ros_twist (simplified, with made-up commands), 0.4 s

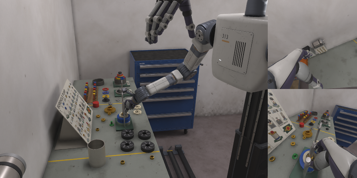R 399 -543 891, 43 -12 -90, -26 -96 0, 18, tips 15 24 125, 15 70 126, 7 43 72, -10 41 62, -22 39 58. L 530 191 1496, 0 0 -100, -100 0 0, 96, tips 15 12 123, 21 -106 124, 4 -106 125, -13 -107 122, -28 -104 102. Base. Camera 823 665 1589, -35 -85 -39, -92 38 -1

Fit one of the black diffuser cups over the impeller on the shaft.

right_twist: {linear: {x: -0.010, y: 0.005, z: 0.008}, angular: {x: 0.00, y: 0.00, z: 0.02}}
right_gripper: {position: 0.026}
right_thumb: {thumb_x: 0.000, thumb_y: -0.023, thumb_z: 0.000}
right_index: {index_x: 0.000, index_y: 0.026, index_z: 0.000}
right_middle: {middle_x: 0.000, middle_y: -0.001, middle_z: 0.003}
right_ring: {ring_x: 0.000, ring_y: -0.003, ring_z: 0.007}
right_little: {little_x: 0.000, little_y: 0.000, little_z: 0.000}
left_twist: {linear: {x: 0.000, y: 0.000, z: 0.000}, angular: {x: 0.00, y: 0.00, z: 0.00}}
left_gripper: {position: 0.096}
left_thumb: {thumb_x: 0.000, thumb_y: 0.000, thumb_z: 0.000}
left_index: {index_x: 0.000, index_y: 0.000, index_z: 0.000}
left_middle: {middle_x: 0.000, middle_y: 0.000, middle_z: 0.000}
left_ring: {ring_x: 0.000, ring_y: 0.000, ring_z: 0.000}
left_little: {little_x: 0.000, little_y: 0.000, little_z: 0.000}
cmd_vel: {linear: {x: 0.000, y: 0.000}, angular: {z: 0.000}}
